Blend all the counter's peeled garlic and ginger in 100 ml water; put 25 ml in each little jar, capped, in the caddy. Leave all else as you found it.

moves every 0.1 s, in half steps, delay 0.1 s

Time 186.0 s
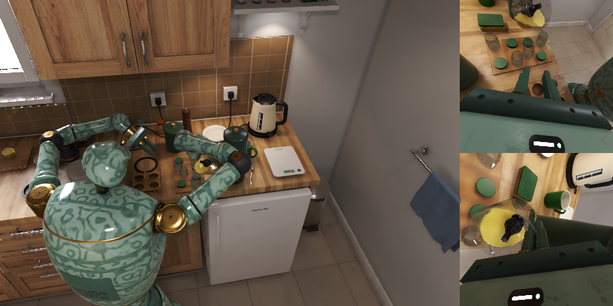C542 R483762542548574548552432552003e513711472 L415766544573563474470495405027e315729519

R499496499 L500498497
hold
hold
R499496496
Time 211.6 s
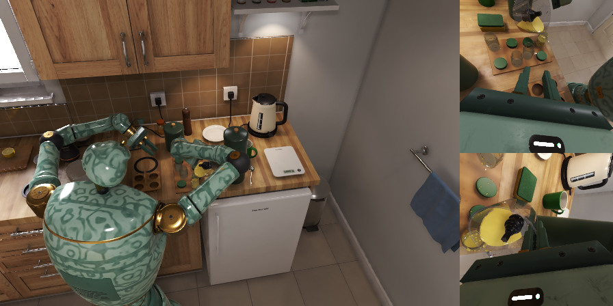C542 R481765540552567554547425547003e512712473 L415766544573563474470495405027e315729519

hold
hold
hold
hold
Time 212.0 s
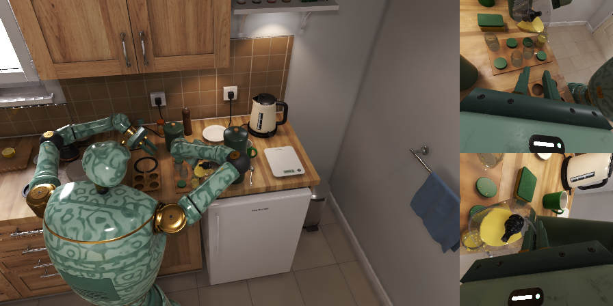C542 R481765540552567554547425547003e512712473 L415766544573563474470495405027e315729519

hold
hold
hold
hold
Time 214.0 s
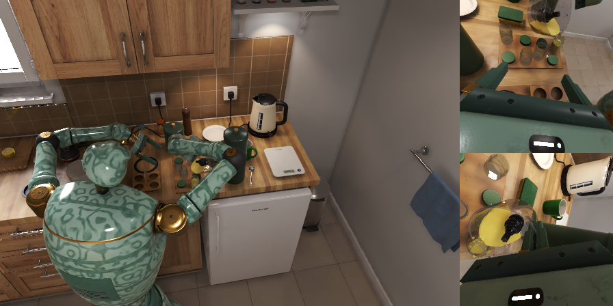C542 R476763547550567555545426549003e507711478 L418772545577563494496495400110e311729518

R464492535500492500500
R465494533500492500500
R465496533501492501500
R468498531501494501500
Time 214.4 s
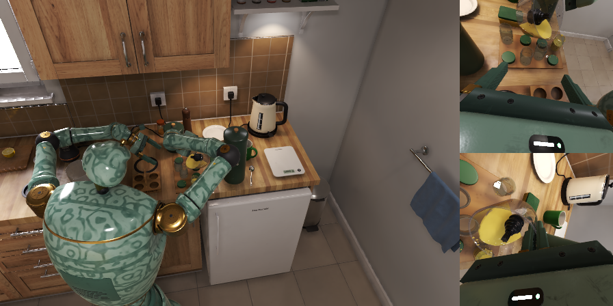C542 R468762555546567558543426552003e502712483 L418772545577563494496495400110e311729518

R476500524500496500500
R483500517501496499500
R487502510
R494500503500498500500
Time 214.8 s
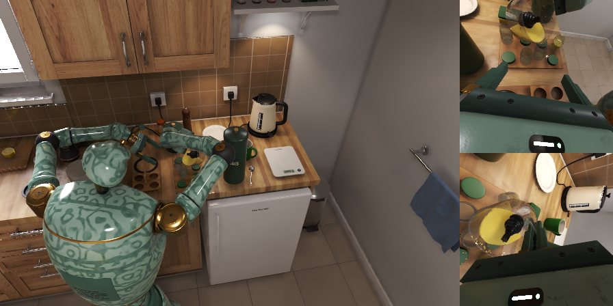C542 R464763559545567559541425552003e498713486 L418772545577563494496495400110e311729518

hold
R499498499
hold
hold
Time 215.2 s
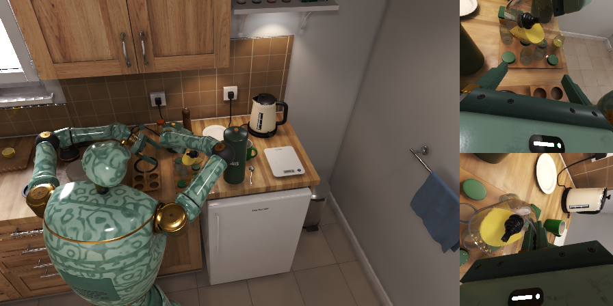C542 R464763559545567559541426553003e498714487 L418772545577563494496495400110e311729518

hold
hold
hold
hold
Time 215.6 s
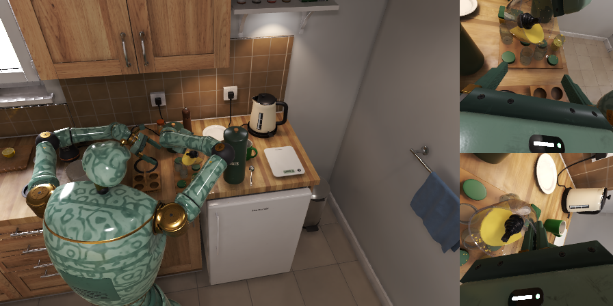C542 R464763559545567559541426553003e498714487 L418772545577563494496495400110e311729518

hold
hold
hold
hold
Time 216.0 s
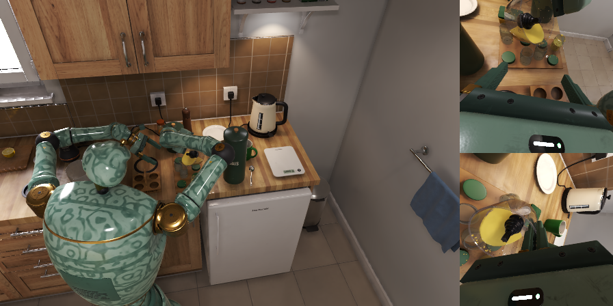C542 R464763559545567559541426553003e498714487 L418772545577563494496495400110e311729518

hold
hold
hold
hold
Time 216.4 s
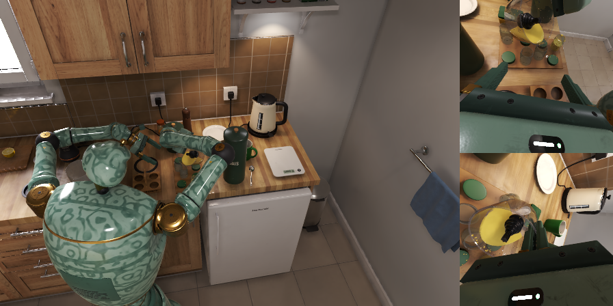C542 R464763559545567559541426553003e498714487 L418772545577563494496495400110e311729518

hold
hold
hold
hold
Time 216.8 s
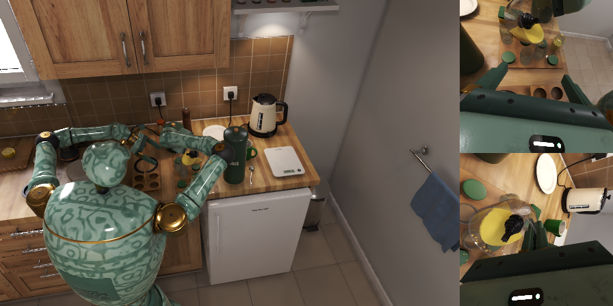C542 R464763559545567559541426553003e498714487 L418772545577563494496495400110e311729518

hold
hold
hold
hold
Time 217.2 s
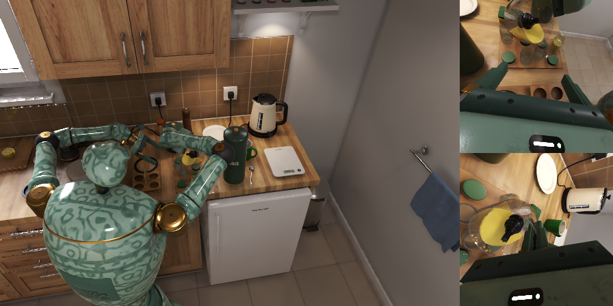C542 R464763559545567559541426553003e498714487 L418772545577563494496495400110e311729518

hold
hold
hold
hold
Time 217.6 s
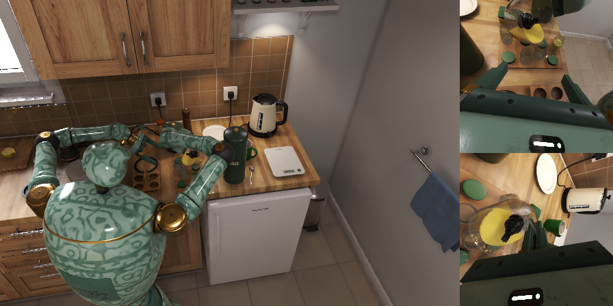C542 R464763559545567559541426553003e498714487 L418772545577563494496495400110e311729518

hold
hold
hold
hold
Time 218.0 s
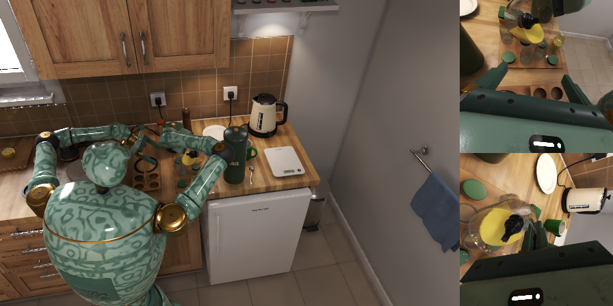C542 R464763559545567559541426553003e498714487 L418772545577563494496495400110e311729518

hold
hold
hold
hold
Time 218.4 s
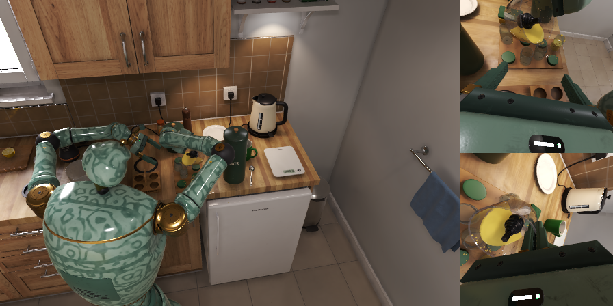C542 R464763559545567559541426553003e498714487 L418772545577563494496495400110e311729518

hold
hold
hold
hold
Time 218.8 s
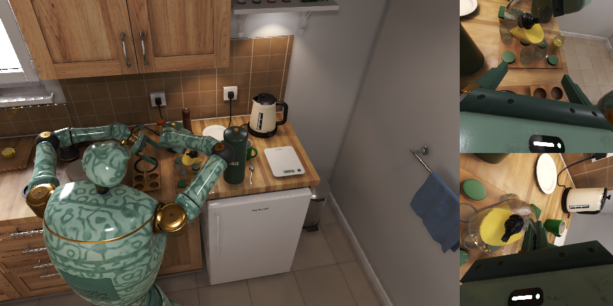C542 R464763559545567559541426553003e498714487 L418772545577563494496495400110e311729518

hold
hold
hold
hold
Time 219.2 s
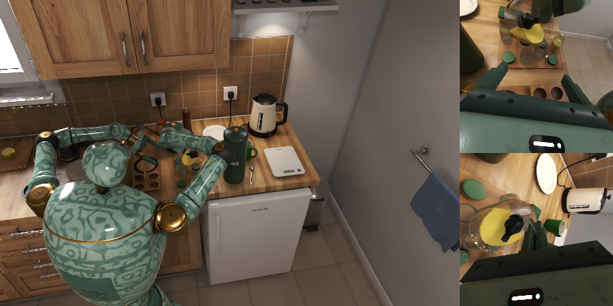C542 R464763559545567559541426553003e498714487 L418772545577563494496495400110e311729518

hold
hold
hold
hold
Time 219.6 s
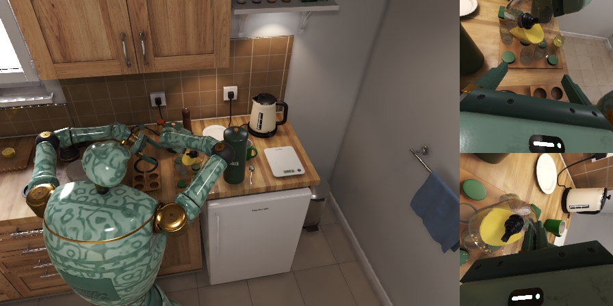C542 R464763559545567559541426553003e498714487 L418772545577563494496495400110e311729518

hold
hold
hold
hold
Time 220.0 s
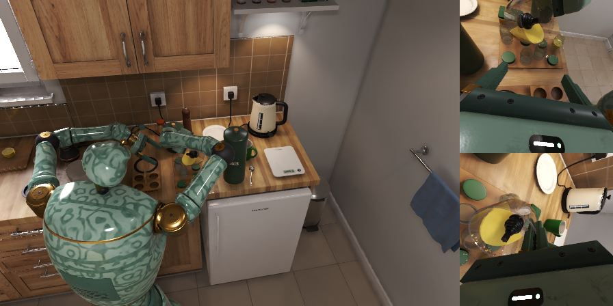C542 R464763559545567559541426553003e498714487 L418772545577563494496495400110e311729518

hold
hold
hold
hold
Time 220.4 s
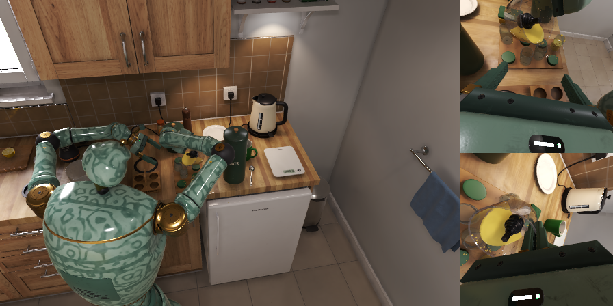C542 R464763559545567559541426553003e498714487 L418772545577563494496495400110e311729518

hold
hold
hold
hold
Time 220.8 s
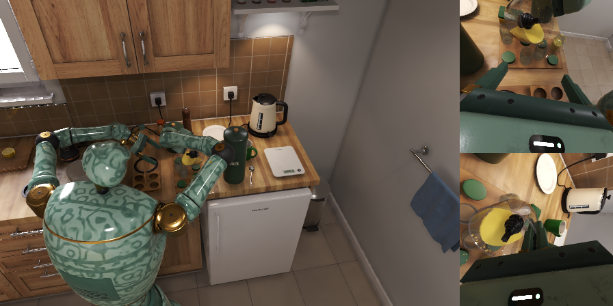C542 R464763559545567559541426553003e498714487 L418772545577563494496495400110e311729518

hold
hold
hold
hold
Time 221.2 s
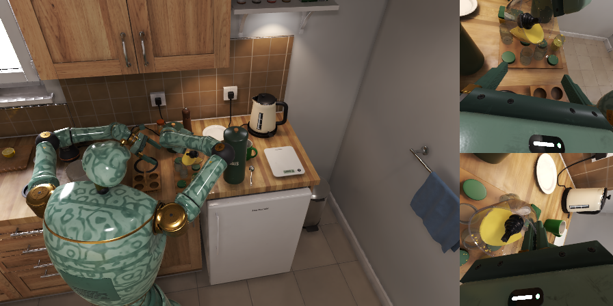C542 R464763559545567559541426553003e498714487 L418772545577563494496495400110e311729518

hold
hold
hold
hold
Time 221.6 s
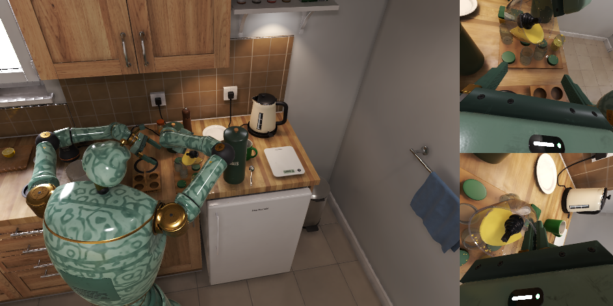C542 R464763559545567559541426553003e498714487 L418772545577563494496495400110e311729518

hold
hold
hold
hold
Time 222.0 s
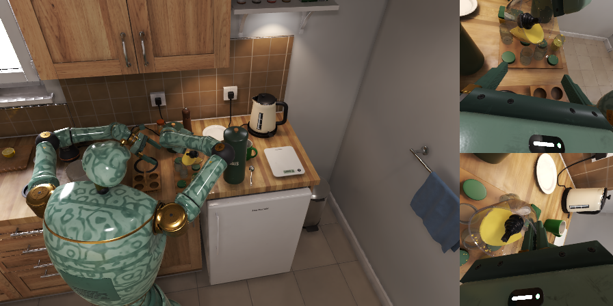C542 R464763559545567559541426553003e498714487 L418772545577563494496495400110e311729518

hold
hold
hold
hold
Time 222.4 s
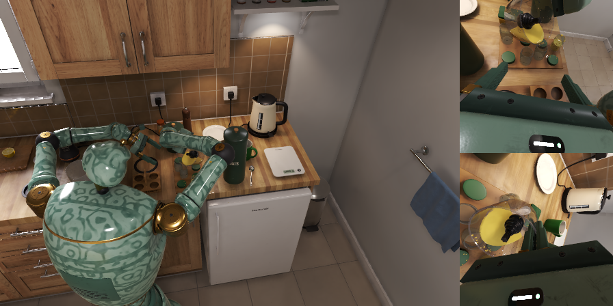C542 R464763559545567559541426553003e498714487 L418772545577563494496495400110e311729518

hold
hold
hold
hold
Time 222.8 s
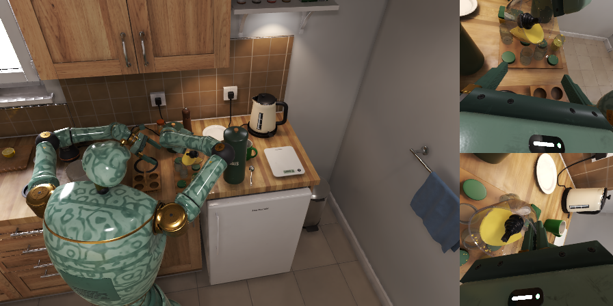C542 R464763559545567559541426553003e498714487 L418772545577563494496495400110e311729518

hold
hold
hold
hold
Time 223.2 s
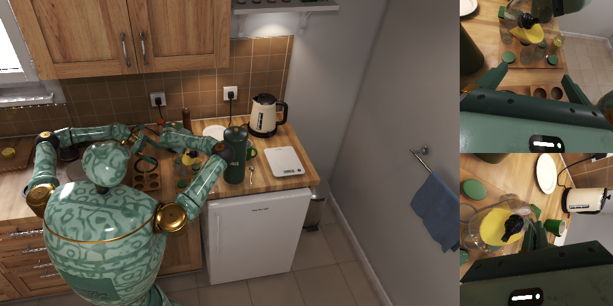C542 R464763559545567559541426553003e498714487 L418772545577563494496495400110e311729518

hold
hold
hold
hold
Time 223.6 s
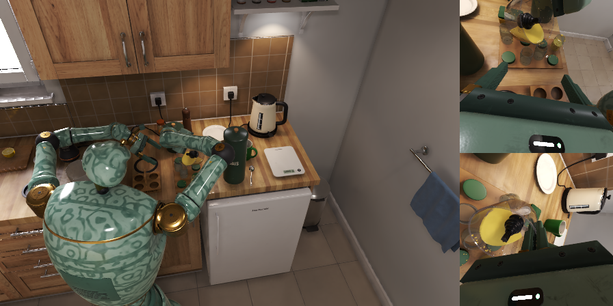C542 R464763559545567559541426553003e498714487 L418772545577563494496495400110e311729518

hold
hold
hold
hold
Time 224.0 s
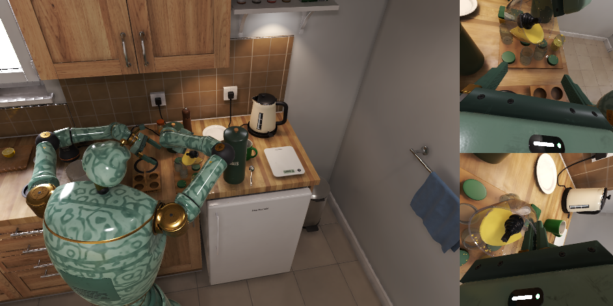C542 R464763559545567559541426553003e498714487 L418772545577563494496495400110e311729518

hold
R500498497
R500500497501500499500
R499502499503500497500
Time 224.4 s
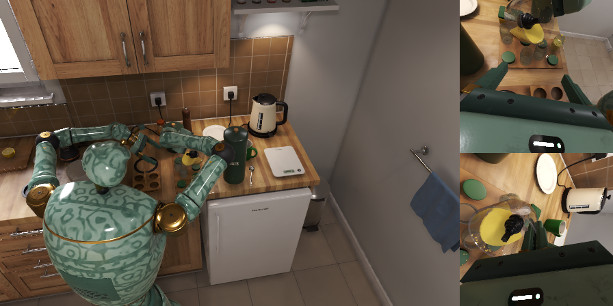C542 R464763559545567559541426553003e498714487 L418772545577563494496495400110e311729518

R497500497506500497500
R496498496506500497500
R497496494506500494500
R496494493507500493500
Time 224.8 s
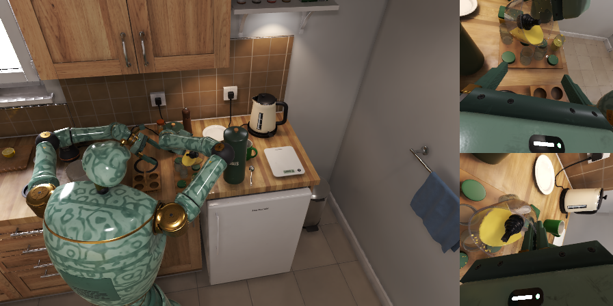C542 R464764559547563562539422550003e497714487 L418772545577563494496495400110e311729518

R494494491510500493500
R494492491509500494500
R494492491509500494500
R496492493509500494500
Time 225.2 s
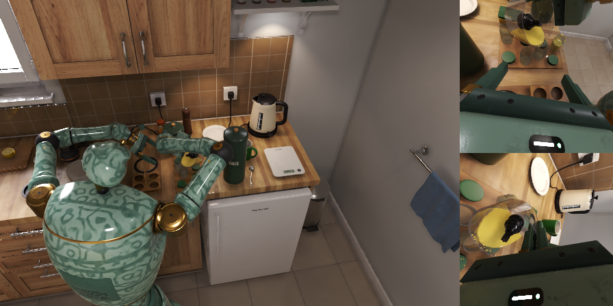C542 R463763557550557566535418545003e496713487 L418772545577563494496495400110e311729518

R494492494507500493500
R494494494506500494500
R496494493506500494500
R497494494507500496500
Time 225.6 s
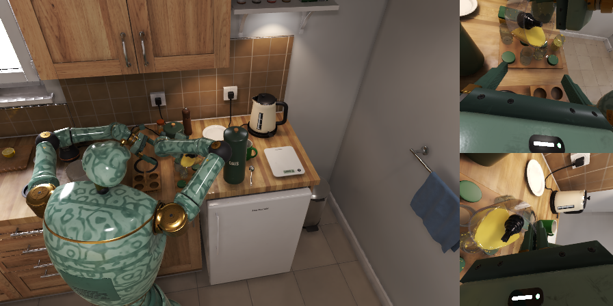C542 R462762556552551568531414541003e495712488 L418772545577563494496495400110e311729518

R497494494506502497500
R497496494503502497500
R499496496503500497500
hold
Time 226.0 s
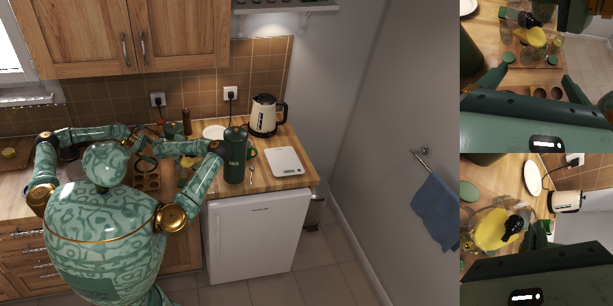C542 R461761556553548570529412538003e494712488 L418772545577563494496495400110e311729518

hold
R499498499
hold
R501500501497500503500
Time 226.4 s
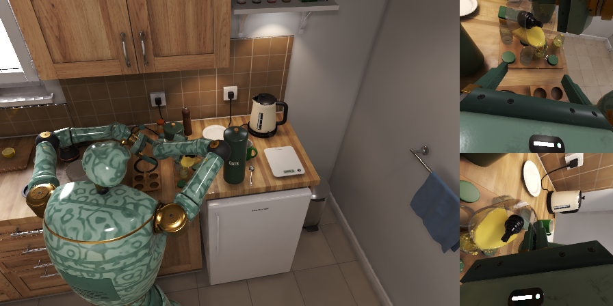C542 R461761556553548570529412538003e494712488 L418772545577563494496495400110e311729518

R504502504493500504500
R506504506490500507500
R507504507490500510500
R507504507490500510500
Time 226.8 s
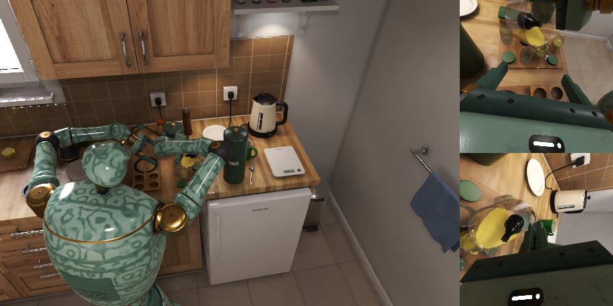C542 R462762557551555566534416543003e496713488 L418772545577563494496495400110e311729518

R506504506490500507500
R503504503491500506500
R501502501
R501500499499500501500
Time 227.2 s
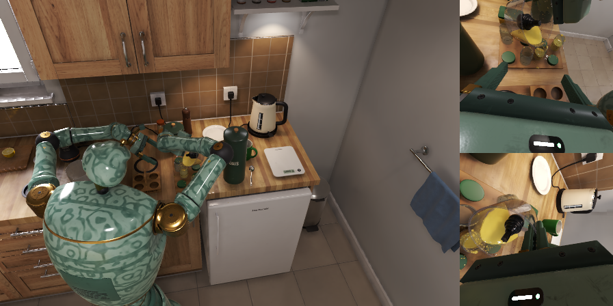C542 R463764558548561563537421548003e497714487 L418772545577563494496495400110e311729518

hold
hold
hold
hold
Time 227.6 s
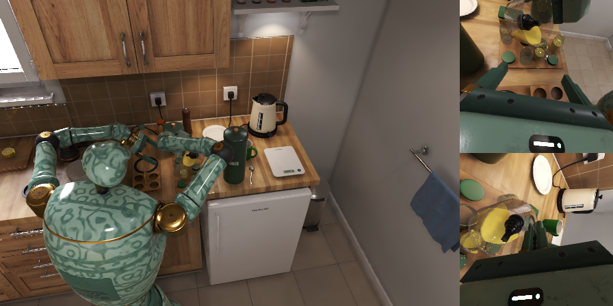C542 R463764558548561563537421548003e497714487 L418772545577563494496495400110e311729518

hold
hold
hold
hold
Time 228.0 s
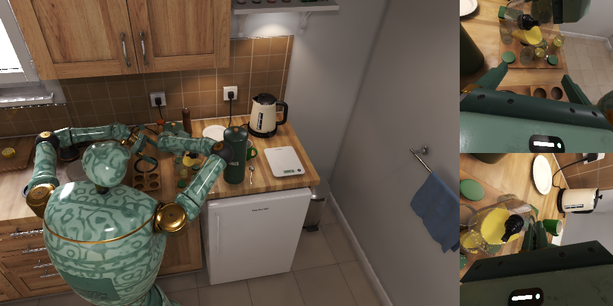C542 R463764558548561563537421548003e497714487 L418772545577563494496495400110e311729518

hold
hold
hold
R500498500499500501500
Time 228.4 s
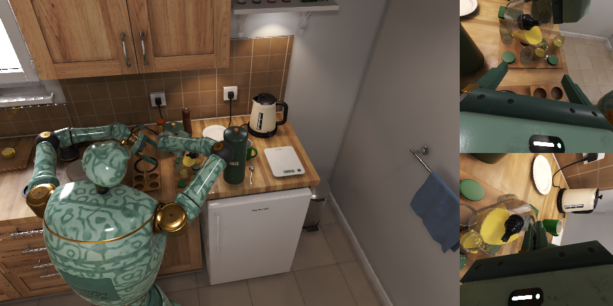C542 R463764558548561563537421548003e497714487 L418772545577563494496495400110e311729518

hold
hold
hold
hold
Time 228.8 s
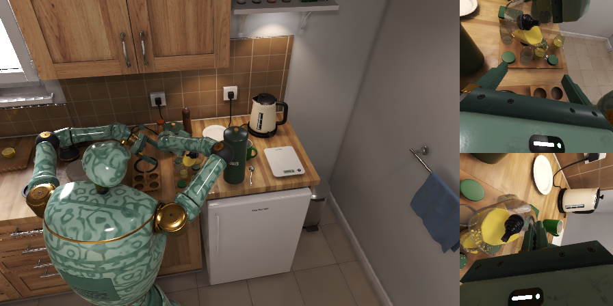C542 R464764559548562562538421549003e497714487 L418772545577563494496495400110e311729518

hold
hold
hold
hold
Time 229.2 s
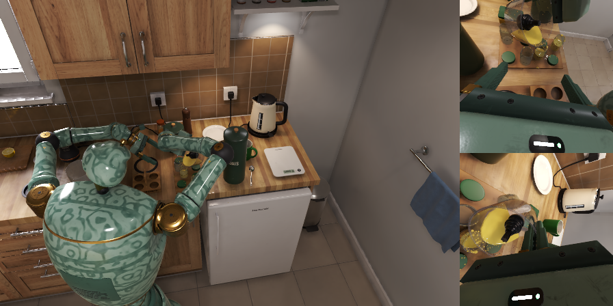C542 R464764559548562562538421549003e497714487 L418772545577563494496495400110e311729518

hold
hold
hold
hold
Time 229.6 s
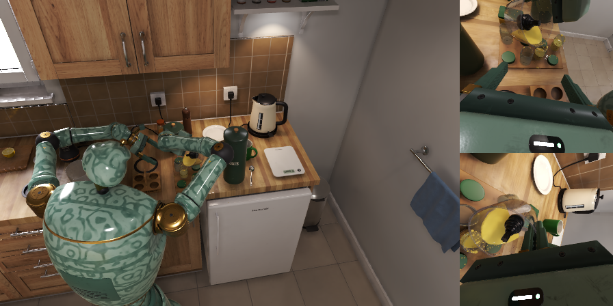C542 R464764559548562562538421549003e497714487 L418772545577563494496495400110e311729518

hold
hold
hold
hold
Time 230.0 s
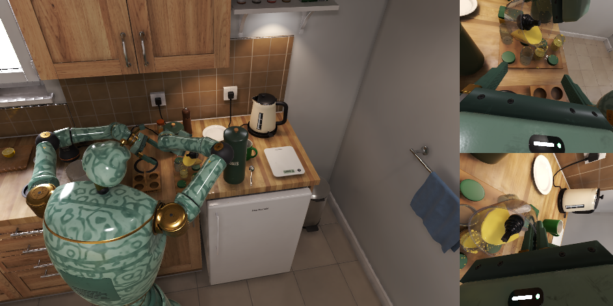C542 R464764559548562562538421549003e497714487 L418772545577563494496495400110e311729518

hold
hold
hold
hold
